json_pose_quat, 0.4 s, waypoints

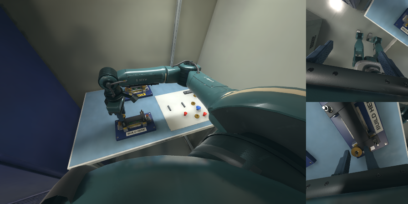R 431 -93 77, 0 -1 -100, -83 56 -1, 33. L 300 217 337, 0 0 -100, 0 -100 0, 110. Base. Head -34 46. Camera 96 -46 479, 58 -40 -71, -57 -82 0
{"right": {"position": [0.431, -0.093, 0.077], "rotation": [0.001, 0.471, -0.882, 0.004], "gripper": 0.033}, "left": {"position": [0.300, 0.217, 0.337], "rotation": [0.000, 1.000, 0.001, 0.000], "gripper": 0.110}, "base": [0.000, 0.000, 0.000], "head": [-0.601, 0.795]}

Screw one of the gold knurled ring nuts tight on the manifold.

{"right": {"rotation": [0.002, 0.823, -0.568, 0.001]}, "head": [-0.599, 0.794]}
